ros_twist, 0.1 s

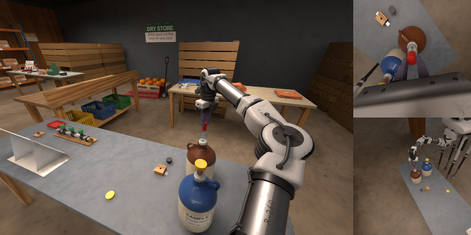R 842 107 395, 1 0 -100, 86 -51 1, 24. Base. Camera 255 33 728, 82 32 -47, 36 -93 0

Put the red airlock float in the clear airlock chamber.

twist: {linear: {x: 0.002, y: -0.005, z: -0.025}, angular: {x: 0.00, y: 0.00, z: 0.00}}
gripper: {position: 0.000}
cmd_vel: {linear: {x: 0.000, y: 0.000}, angular: {z: 0.00}}
